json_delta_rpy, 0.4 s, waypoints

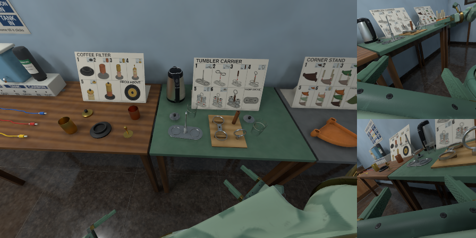R 241 -344 831, 96 26 -7, 24 -95 -19, 110. L 246 133 805, 32 -95 -7, -87 -26 -41, 110. Base. Camera 110 -30 1463, 61 -25 -75, -38 -92 0

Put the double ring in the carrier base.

{"right": {"position": {"x": 1.8, "y": 6.6, "z": 3.8}, "rotation": {"roll": -2.3, "pitch": 4.9, "yaw": -5.9}, "grip": 0.58}, "left": {"position": {"x": -0.1, "y": 0.1, "z": -0.7}}}
